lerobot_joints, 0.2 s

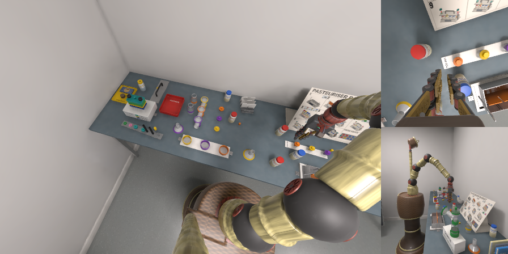R joints 30 22 25 88 0 45 -16, 555 -298 141, 0 0 -100, -24 -97 0, 13. Torso joints 283. Base. Camera 39 207 896, 45 15 -88, 30 -95 0
{"j1.pos": 29.5, "j2.pos": 22.1, "j3.pos": 25.1, "j4.pos": 87.6, "j5.pos": -0.4, "j6.pos": 45.1, "j7.pos": -15.6, "grip.pos": 10, "t1.pos": 282.9, "forward.pos": 0.0, "left.pos": 0.0, "turn_left.pos": 0.0}

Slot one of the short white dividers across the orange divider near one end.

{"j1.pos": 26.4, "j2.pos": 22.8, "j3.pos": 24.9, "j4.pos": 86.6, "j5.pos": 0.2, "j6.pos": 45.3, "j7.pos": -22.4, "grip.pos": 10, "t1.pos": 282.9, "forward.pos": 0.1, "left.pos": 0.0, "turn_left.pos": 0.0}
